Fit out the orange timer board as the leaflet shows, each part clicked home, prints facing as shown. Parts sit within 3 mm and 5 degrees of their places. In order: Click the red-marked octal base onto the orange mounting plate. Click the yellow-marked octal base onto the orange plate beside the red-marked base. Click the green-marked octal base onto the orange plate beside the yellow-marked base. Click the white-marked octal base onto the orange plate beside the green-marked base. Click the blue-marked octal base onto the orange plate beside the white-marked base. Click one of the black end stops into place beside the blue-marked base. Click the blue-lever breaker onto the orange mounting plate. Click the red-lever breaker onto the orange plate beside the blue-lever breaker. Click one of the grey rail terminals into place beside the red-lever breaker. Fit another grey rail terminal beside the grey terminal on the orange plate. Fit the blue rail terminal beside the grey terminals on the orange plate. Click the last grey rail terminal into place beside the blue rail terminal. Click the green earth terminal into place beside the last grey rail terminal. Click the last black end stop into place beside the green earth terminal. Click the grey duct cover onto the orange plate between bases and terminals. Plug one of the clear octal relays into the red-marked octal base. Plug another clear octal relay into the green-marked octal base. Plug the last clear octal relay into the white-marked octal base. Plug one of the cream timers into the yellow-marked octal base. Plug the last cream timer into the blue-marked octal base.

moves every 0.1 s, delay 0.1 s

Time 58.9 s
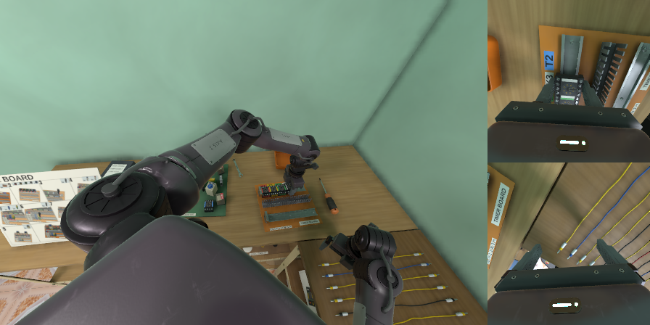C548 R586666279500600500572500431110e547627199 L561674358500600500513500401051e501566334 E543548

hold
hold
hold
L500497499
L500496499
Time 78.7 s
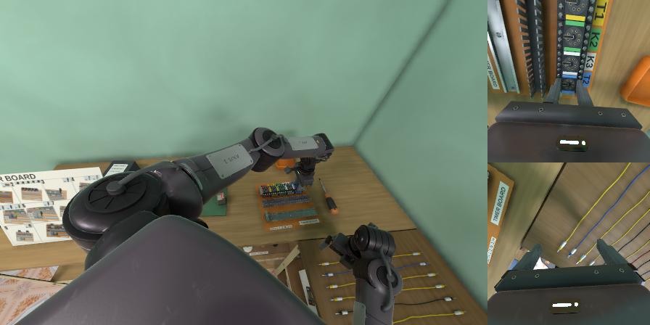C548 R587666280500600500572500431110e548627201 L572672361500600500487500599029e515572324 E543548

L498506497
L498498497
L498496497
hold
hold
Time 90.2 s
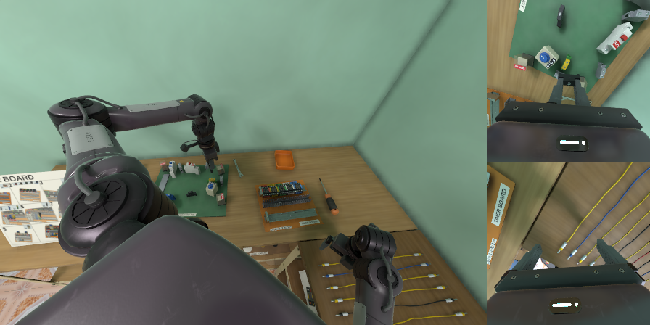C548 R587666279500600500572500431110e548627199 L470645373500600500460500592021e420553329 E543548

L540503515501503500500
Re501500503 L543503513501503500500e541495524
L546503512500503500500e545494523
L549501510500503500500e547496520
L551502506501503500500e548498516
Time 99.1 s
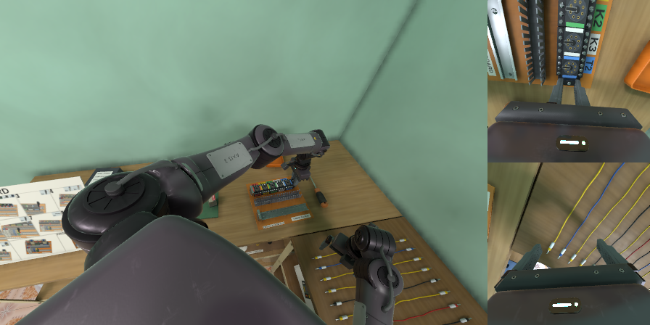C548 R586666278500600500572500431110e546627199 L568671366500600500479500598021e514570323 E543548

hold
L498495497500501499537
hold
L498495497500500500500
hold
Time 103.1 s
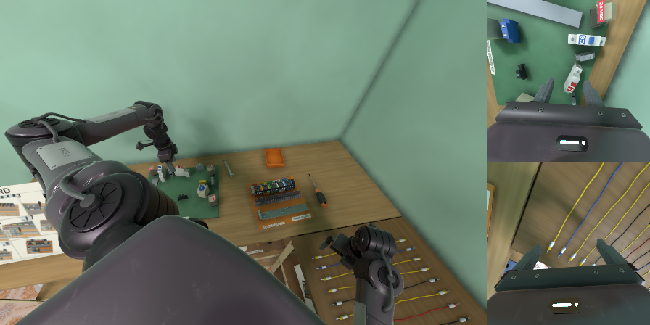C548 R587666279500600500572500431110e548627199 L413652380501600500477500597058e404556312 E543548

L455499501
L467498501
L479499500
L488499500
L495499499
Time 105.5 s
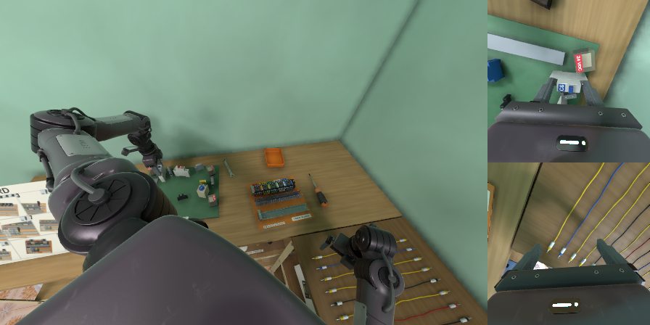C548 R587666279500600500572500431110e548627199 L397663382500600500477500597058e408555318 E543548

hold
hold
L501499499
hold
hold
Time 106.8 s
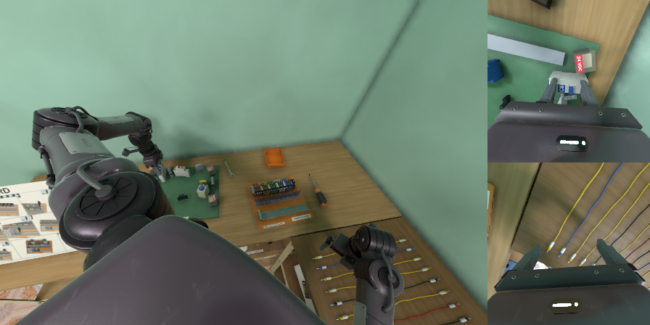C548 R587666279500600500572500431110e548627199 L397664382500600500477500597044e409554318 E543548

L501498498500500500490
hold
L500499499
hold
hold
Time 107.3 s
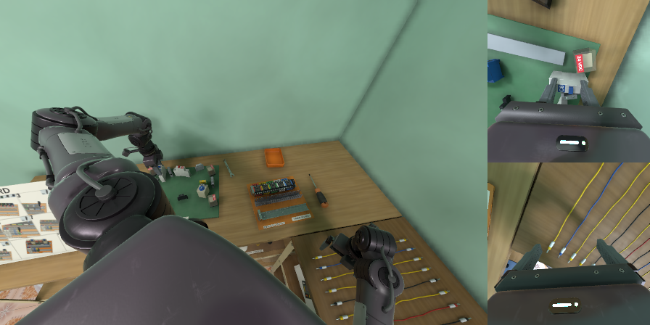C548 R587666279500600500572500431110e548627199 L397664382500600500477500597044e409555318 E543548

hold
L500486498
L500472498
L501458498
L504452496500502500500
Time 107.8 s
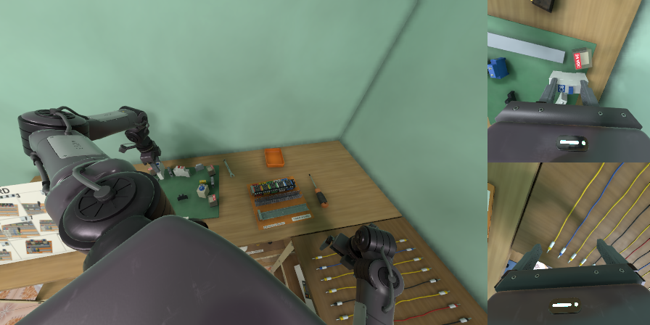C548 R588666279500600500572500431110e548627199 L397653382500600500477500597044e405553313 E543548

L517458491500511500500
Re502500501 L532470485500521500500e492487486
L542484481499528500500e495481490
L548495479499531500500e497482493
L550499479500532499500e499488496
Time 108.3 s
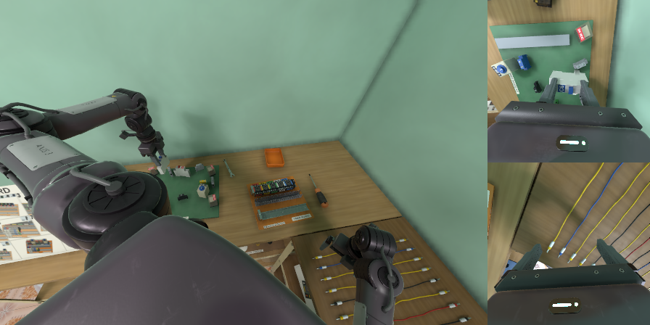C548 R588666279500600500572500431110e548627199 L417640373499600500523500597044e400546306 E543548

L549499478500531499500e499494497
L549499477500531499500e500499500
L549499477500531500500e502501504
L549499478500532500500e505502509
L549499478499532500500e506506513
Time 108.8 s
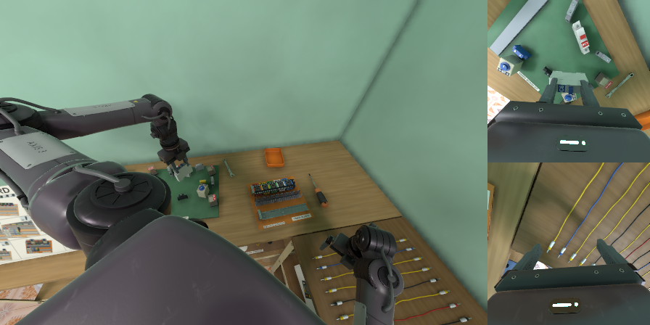C548 R587666279500600500572500431110e548627199 L441639363500600501570500571044e401544306 E543548

L549499478499531500500
L549499479500531499500
L548500478500531500500
L549498478500531500500
L549498478500531499500
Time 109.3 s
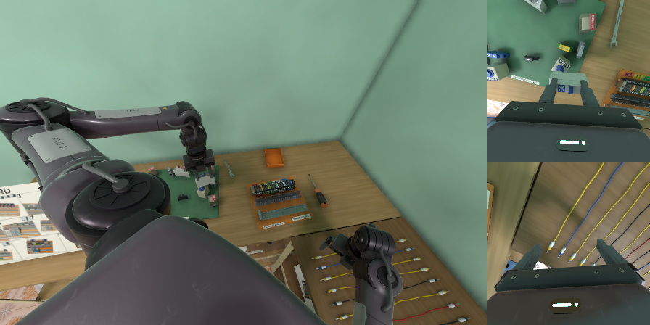C548 R587667279500600500572500431110e548627199 L470640350500600500599500513044e407549317 E543548

L549499478500531499500
L549499478500531500500
L549499478500532500500
L549499478500532500500
L549499478500531500500e542513528
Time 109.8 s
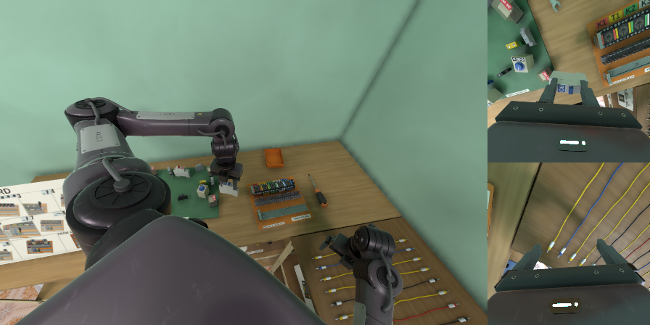C548 R587667279500600500572500431110e547627199 L497640338500600500589500454044e424557332 E543548

L548499478500531500500e546506526
L549499478500531500500e551499524
L548503478500531499500e555491520
L546509479500531499500e556486516
Re500499502 L537523483500531500500e550491510
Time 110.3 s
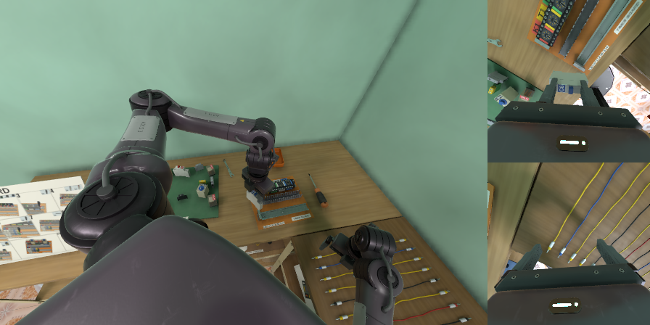C548 R587666279500600500572500431110e547627199 L520642328500600500553500415044e452554344 E543548

L525535488500530500500e541503504
L512536493500522499500e523510501
L503531497500512499500
L499520499500505499500
L499510499
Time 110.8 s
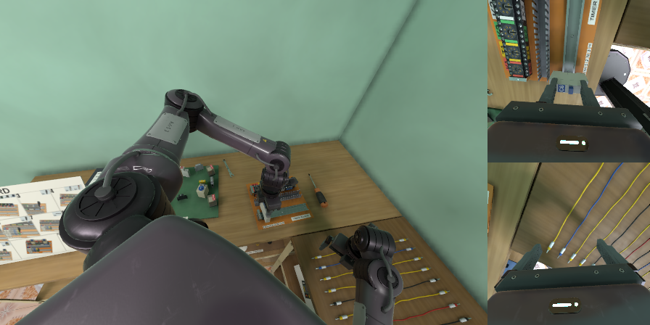C548 R587666279500600500572500431110e547627199 L527659325500600500520500402044e464558344 E543548

L500504499
hold
hold
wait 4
L499499498
hold
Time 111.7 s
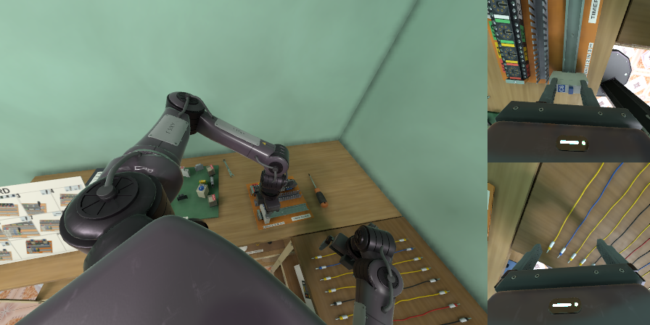C548 R587666279500600500572500431110e547627199 L527660325500600500520500402044e464559345 E543548

hold
L500499499
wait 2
L497500499
L495502498
L496503498
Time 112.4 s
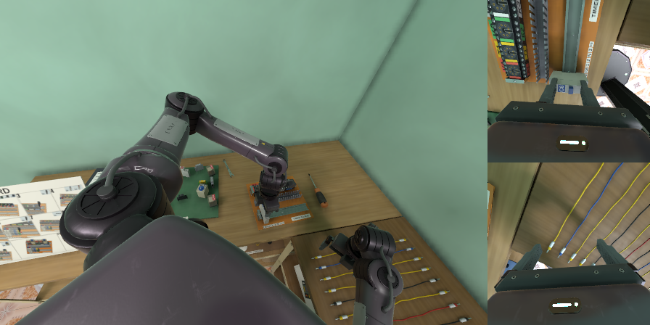C548 R587666279500600500572500431110e547627199 L526661325500600500520500402044e463559345 E543548

L498504499
L500504499
L501505498
L500506498
L499507499
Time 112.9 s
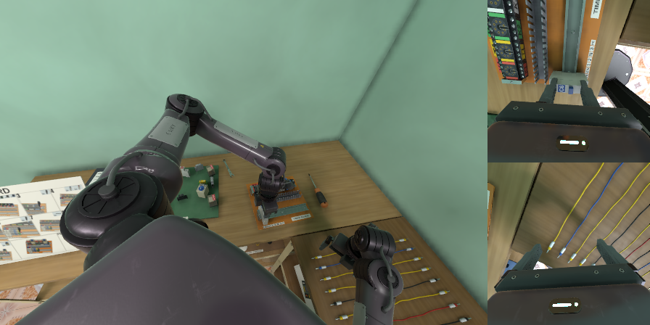C548 R587666279500600500572500431110e547627199 L526664325500600500520500402044e463560345 E543548

L499511499
L499515499
L498515499
hold
hold
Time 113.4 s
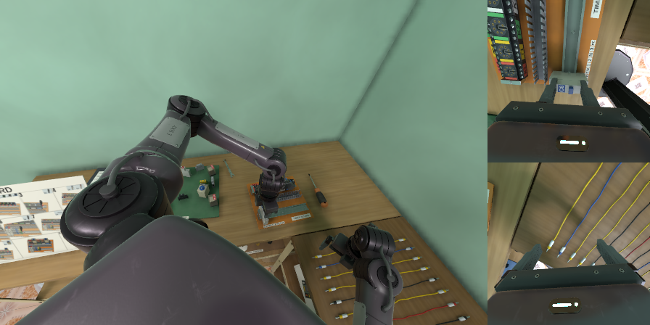C548 R587666280500600500572500431110e548627201 L527664326500600500520500402044e465561346 E543548

L498514499
L498506499
L498498499
L498496499
hold
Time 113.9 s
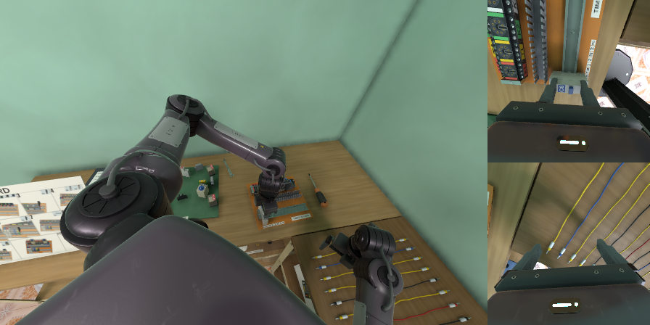C548 R587666279500600500572500431110e547627199 L525663325500600499520499402044e463560344 E543548

hold
hold
L500497499
L501497499
L500497499
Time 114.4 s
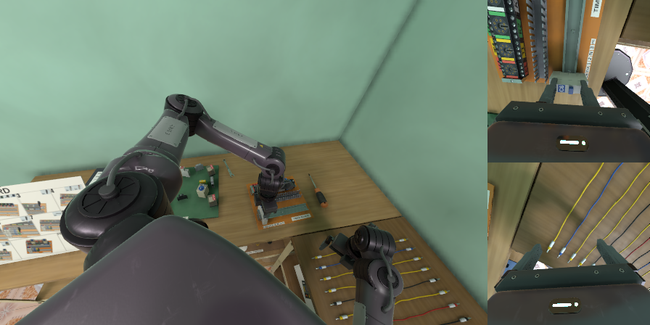C548 R587666279500600500572500431110e547627199 L525663325500600500520500402044e462560344 E543548

L500498499
hold
hold
L501498498
L501496499
L501495499
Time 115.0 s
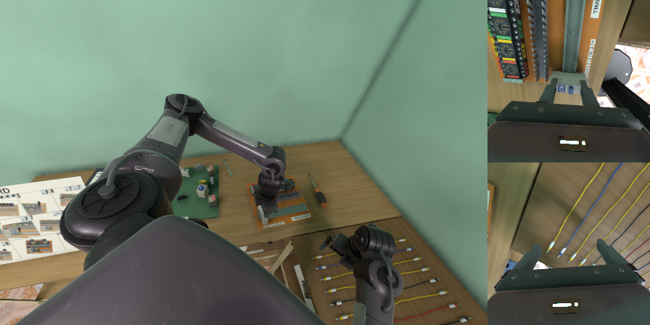C548 R587666279500600500572500431110e547627199 L526662325500600500520500402044e462560344 E543548

L501496499
L501497499
L501497499
hold
hold
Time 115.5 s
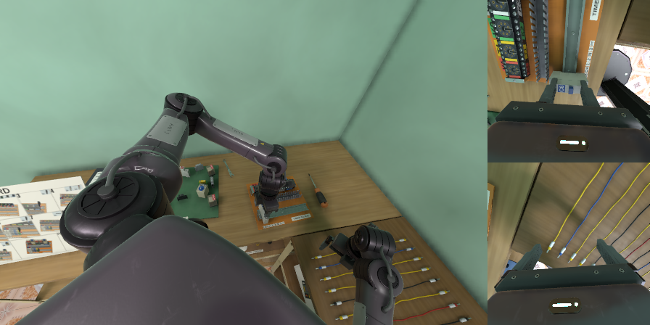C548 R587666279500600500572500431110e547627199 L526661325500600500520500402044e463559344 E543548

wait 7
L499500498
L498501498
L498502498
L499503498
L500504499
L500505499
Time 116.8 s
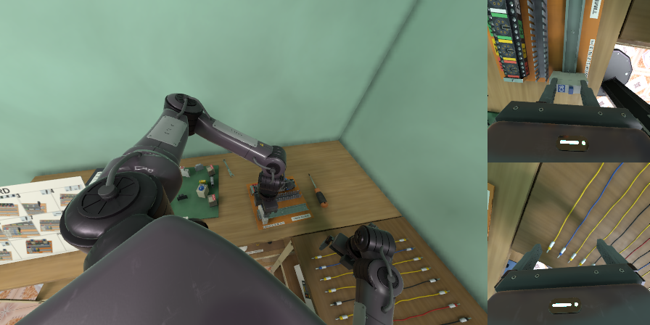C548 R587666279500600500572500431110e547627199 L526662325500600500520500402044e463560344 E543548

L500506499
L501507499
L500512499
L500517499
L500517499
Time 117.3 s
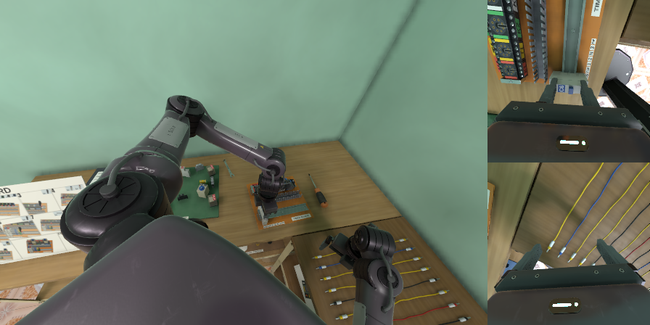C548 R587666279500600500572500431110e548627200 L526664326500600500520500402044e464561345 E543548

hold
L500517499
hold
hold
L500514499
